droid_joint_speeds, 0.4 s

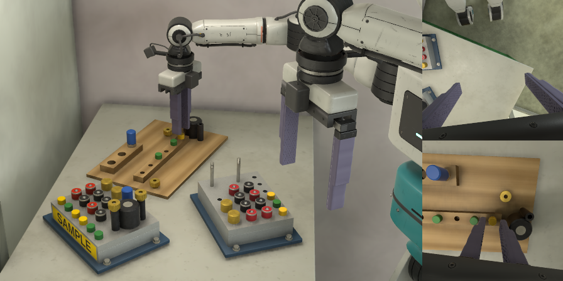R joints 98 87 -101 63 -89 88 32, 353 -691 59, 0 0 -100, -83 -56 0, 28. L joints 139 13 -111 74 -43 97 -125, 437 57 343, 0 0 -100, 0 100 0, 128. Torso joints 320. Base. Camera 946 826 894, -36 -80 -47, -91 40 1

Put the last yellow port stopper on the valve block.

[-0.08, -0.01, -0.04, -0.01, 0.05, -0.10, 0.00, 0.78, 0.00, 0.00, 0.00, 0.00, 0.00, 0.00, 0.00, 0.00, 0.000, 0.000, 0.000, 0.000]
